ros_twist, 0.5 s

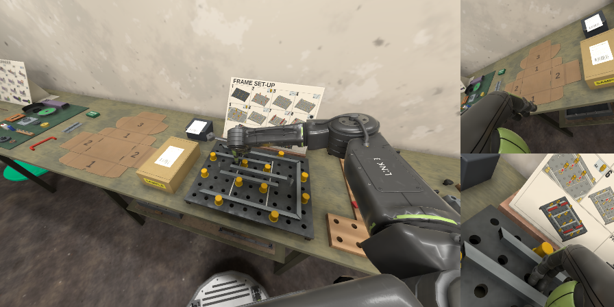R 577 -134 875, 0 0 -100, 90 -44 0, 25, tips 15 27 124, 24 66 125, 6 67 125, -10 40 65, -22 39 60. L 303 432 1179, 0 0 -100, -100 0 0, 96, tips 15 12 123, 21 -106 124, 4 -106 125, -13 -107 122, -28 -104 102. Base. Head -10 45. Camera 102 -12 1390, 70 -13 -71, -18 -98 0

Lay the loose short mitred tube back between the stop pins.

right_twist: {linear: {x: 0.000, y: 0.000, z: 0.000}, angular: {x: 0.00, y: 0.00, z: 0.00}}
right_gripper: {position: 0.012}
right_thumb: {thumb_x: 0.000, thumb_y: 0.014, thumb_z: 0.000}
right_index: {index_x: 0.000, index_y: -0.015, index_z: 0.000}
right_middle: {middle_x: 0.000, middle_y: -0.017, middle_z: 0.000}
right_ring: {ring_x: 0.000, ring_y: 0.000, ring_z: 0.000}
right_little: {little_x: 0.000, little_y: 0.000, little_z: 0.000}
left_twist: {linear: {x: 0.000, y: 0.000, z: 0.000}, angular: {x: 0.00, y: 0.00, z: 0.00}}
left_gripper: {position: 0.096}
left_thumb: {thumb_x: 0.000, thumb_y: 0.000, thumb_z: 0.000}
left_index: {index_x: 0.000, index_y: 0.000, index_z: 0.000}
left_middle: {middle_x: 0.000, middle_y: 0.000, middle_z: 0.000}
left_ring: {ring_x: 0.000, ring_y: 0.000, ring_z: 0.000}
left_little: {little_x: 0.000, little_y: 0.000, little_z: 0.000}
cmd_vel: {linear: {x: 0.000, y: 0.000}, angular: {z: 0.000}}
head: {pan: 0.00, tilt: 0.00}
